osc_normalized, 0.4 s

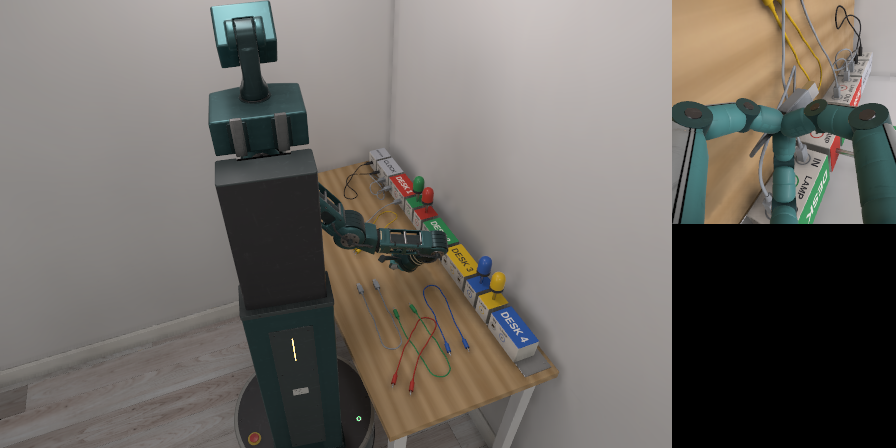R 183 -381 76, 85 12 -51, 48 -60 65, 0, tips 0 -9 137, 5 3 135, -9 5 138. Base. Camera -987 -15 1287, 74 -11 -67, -18 -98 -4

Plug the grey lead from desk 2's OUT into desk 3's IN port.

[-0.164, -0.143, 0.017, 0.021, 0.001, -0.595, 0.91, 0.000, 0.000, 0.000, 0.000, 0.000, 0.000, 0.000, 0.000, 0.000, 0.000, 0.000, 0.000]
